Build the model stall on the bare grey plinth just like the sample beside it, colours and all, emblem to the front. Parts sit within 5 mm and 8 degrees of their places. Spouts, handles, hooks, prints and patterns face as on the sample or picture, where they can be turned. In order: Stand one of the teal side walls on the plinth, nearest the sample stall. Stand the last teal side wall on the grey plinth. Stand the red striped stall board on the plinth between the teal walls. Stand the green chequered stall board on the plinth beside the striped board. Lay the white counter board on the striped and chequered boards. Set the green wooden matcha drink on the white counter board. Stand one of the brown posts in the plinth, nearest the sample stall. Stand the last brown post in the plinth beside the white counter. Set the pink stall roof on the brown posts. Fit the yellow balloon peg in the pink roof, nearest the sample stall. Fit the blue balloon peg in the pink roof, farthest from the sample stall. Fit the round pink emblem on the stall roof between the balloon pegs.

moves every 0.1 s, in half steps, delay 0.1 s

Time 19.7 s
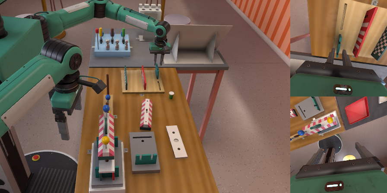C539 R457636380500600500493500400110e409602304 L532702566499600500400499491024e446635599

hold
hold
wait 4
L498498496
hold
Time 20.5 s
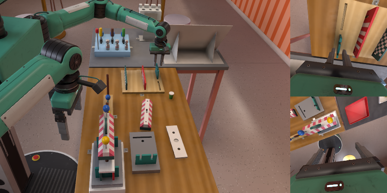C539 R457636380500600500493500400110e409602304 L533702566499600500400499491024e446635599

hold
hold
L498502498
L498508498
L498522498
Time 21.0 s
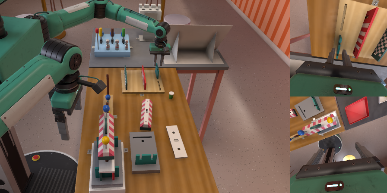C539 R457636380500600500493500400110e409602304 L533703565499600500400499491024e446635599

L498534498
L498538498e505508495
L498536500e509506493
L498526500
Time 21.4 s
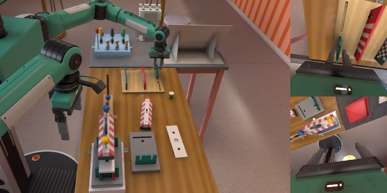C539 R457636380500600500493500400110e409602304 L533709565499600500400499491024e447637598

L498514498
hold
L498500500
L498498500500500500476
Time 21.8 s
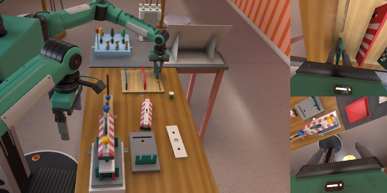C539 R457636380500600500493500400110e409602303 L533713565499600500400499491024e447638598

hold
hold
hold
hold
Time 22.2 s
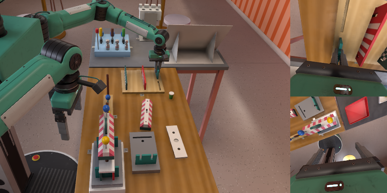C539 R457636380500600500493500400110e409602303 L533713565499600500400499491006e447638598

hold
L498492500
L498482498
L497462490500502500500
L493446479500506500500
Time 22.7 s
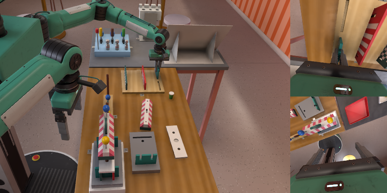C539 R457636380500600500493500400110e409602303 L532711565499600500400499491006e447637598

L489446447500518500500
L485456415500530500500
Re500500502 L482472395500538500500e529488478
L482484391500540500500e533492474
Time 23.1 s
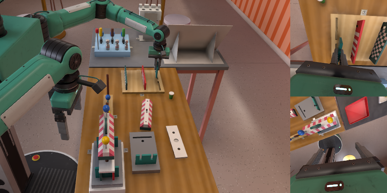C539 R457636380500600500493500400110e409602303 L530701552499600500400499507006e448635597

L480492390498540500500e536494469
L480494390498540500500e540496465
L480496390500540500500e545498458
L480498388500540500500e546502454
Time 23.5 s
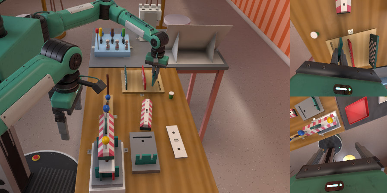C539 R457636380501600500493500400110e409601304 L526700529499600500407499536006e455633591

L481496387498540500500e548502449
Re504504501 L480496390498540500500e547500446
L480496392500540500500e549498439
L480496390500540500500e546500438
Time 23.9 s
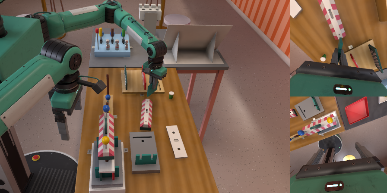C539 R457637380500600500493500400110e409601303 L522700505499600500421499562006e465633581

L482494389500540500500e549500427
L480496390500540500500e547502423
L480496392498538500500e544502420
L480496390498538498500e540502418
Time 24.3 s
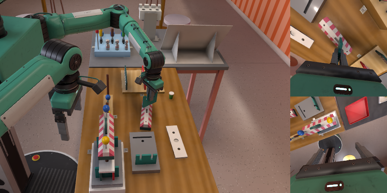C539 R457636380500600500493500400110e409602304 L518699482499600501443499582006e475633566

L480496392500540498500e536500417
L480496392500540500500
L482498393500538500500
L481508398498538500500
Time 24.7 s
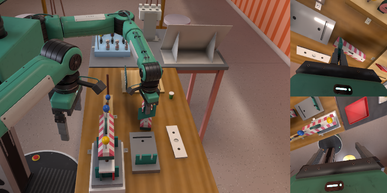C539 R457636380500600500493500400110e409602304 L514699459499600501469499595006e483632548

L483518415498532500500
L486526435498524498500e512514436
L491530463500514498500
L496526486
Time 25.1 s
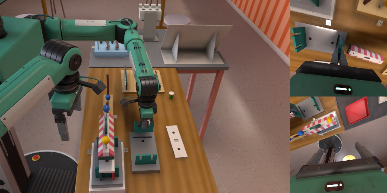C539 R457636380501600501493501400110e409602304 L511703442500600501489499599006e487635532

L498518500
L499508504
L498502502
hold
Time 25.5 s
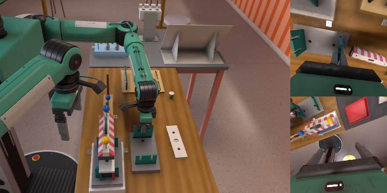C539 R457636380501600500493501400110e409602304 L511707441500600501490499600006e487637530

hold
hold
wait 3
L499498506
hold
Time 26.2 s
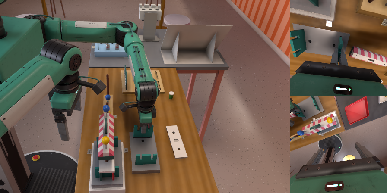C539 R457636380500600501493501400110e409602304 L511707441500600501490499600006e487638530

hold
hold
L496500502
L496502502
L494506503
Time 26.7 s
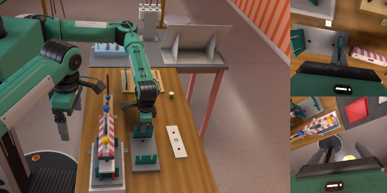C539 R457636380500600501493501400110e409602304 L511707441500600501490499600006e487638530

L496508502
L496506502
L498504502
L498504502
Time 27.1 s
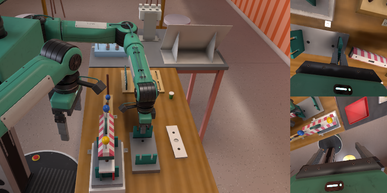C539 R457636380500600501493501400110e409602304 L511709441500600501490499600006e487639530

L498506502
L498508502
L498514502
L498518502
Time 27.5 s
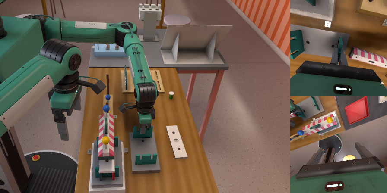C539 R457636380501600501493501400110e409602304 L511709441500600501490499600006e487639530

L498524502
L498528502
L498534502
L500500502
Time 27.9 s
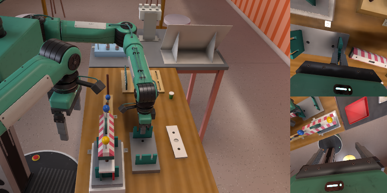C539 R456636380501600501493501400110e409602304 L511709441500600501490499600006e487639530

hold
hold
hold
hold
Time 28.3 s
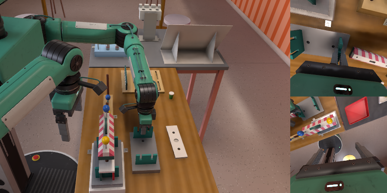C539 R457637379500600501493501400110e409602304 L511710441500600501490499600006e487640530

L496496502
L496496502500500500500
L496494502
L498492502
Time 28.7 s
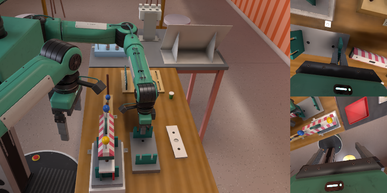C539 R457636380501600501493501400110e409602304 L511709441500600501491499600006e487640531

L498490502
hold
hold
L498498502
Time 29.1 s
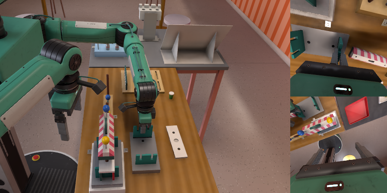C539 R457636380501600501493501400110e409602304 L511708441500600501490499600006e487639531

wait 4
L500500500500502500500
L500502500
L498504500
L498506500
L498506502
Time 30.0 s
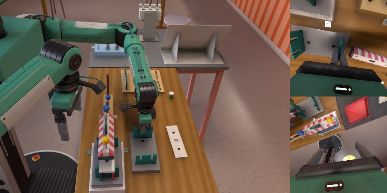C539 R457636380500600501493501400110e409602304 L511709441500600501491499600006e487639530

L498508502
L498510502
L498510502
L498510502
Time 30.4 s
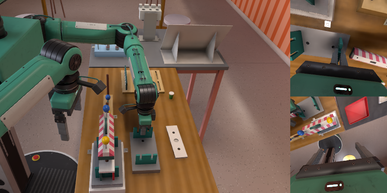C539 R457636380501600501493501400110e409602304 L511711441500600501491499600006e487640530

L498512502
L498512502
L498516502
hold
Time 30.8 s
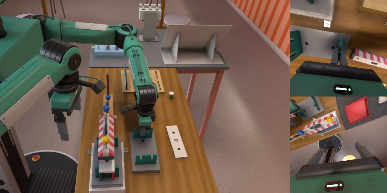C539 R457636380501600501493501400110e409602304 L511712441500600501491499600006e487641530

hold
L498512502
L498506502
L498502502
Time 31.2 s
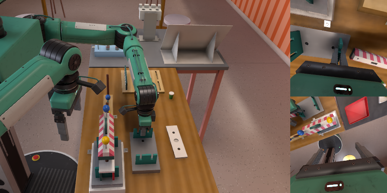C539 R457636380501600501493501400110e409602304 L511712441500600501491499600006e487641530

L498500502500500500515
hold
hold
L496496501
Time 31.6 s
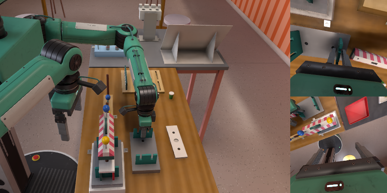C539 R457636380500600501493501400110e409602304 L511712441500600501491499600021e487642530

hold
hold
hold
L498494502
L498486502
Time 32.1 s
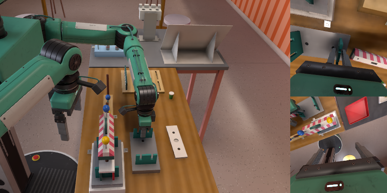C539 R457636380501600501493501400110e409602304 L511712441500600501491499600021e487641530

L498470502
L499456504e501472504
L500444514500496500500
L500440528500488500500
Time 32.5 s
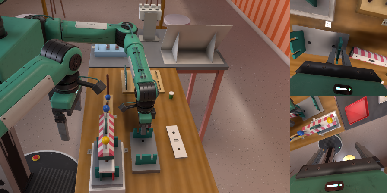C539 R457636380500600501493501400110e409602304 L511707441500600501491499600021e487638531

L499454557498478500500
L499470583498470500500
L498486597500466500500e478488583
L499494599500462500500
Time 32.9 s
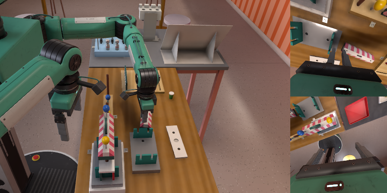C539 R457636380501600501493501400110e409602304 L511697452500600500477500597021e485633542

L499498599500462502500
L499498599500462502500
L499498601500462500500
L499500601500464500500e459498576
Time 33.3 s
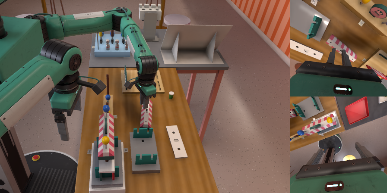C539 R457636380500600501493501400110e409602304 L511697472499600500451500587021e478632560

L497500601500464500500e455494574
L499498599502462500500
L499500599502462502500
L499498599500462502500
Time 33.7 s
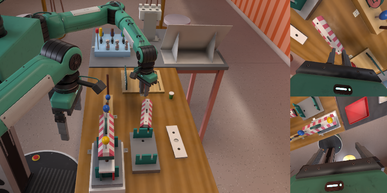C539 R457636380500600501493501400110e409601303 L511697494500600500429500571021e468632576

L499500599500462500500
Re502500502 L499498599500464500500e447498555
L499498599500464500500e448496549
L499498599500462500500e446500547
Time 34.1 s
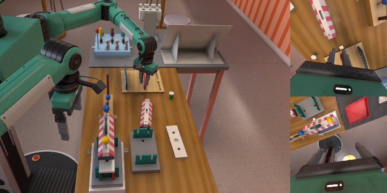C539 R457636380501600501493501400110e409601303 L512697514499600500413499549021e457632590

L499500599502462500500e447504543
L499500599502462500500e447500539
L499498599500462500500
L499500599500464500500
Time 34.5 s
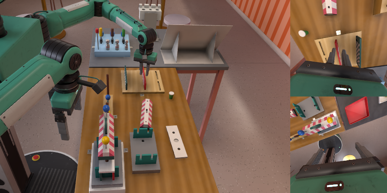C539 R457636380501600500493501400110e409601304 L512697535499600500403499523021e445632600

L498508595500466500500
L497518585502468500500
L498528561502476500500
L498534534500486500500
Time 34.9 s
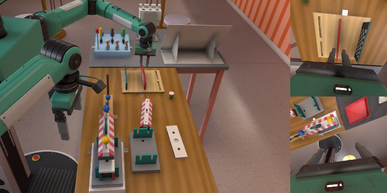C539 R457636380501600500493500400110e409602304 L512699555499600500400499498021e434634606

L500528514500494500500
L499516504
hold
hold
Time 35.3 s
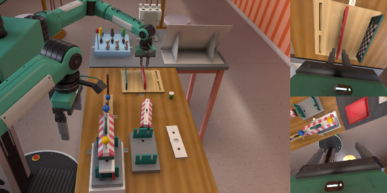C539 R457636380500600500493500400110e409602304 L512705560499600499400499491021e432636607

hold
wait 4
L499498496
hold
hold
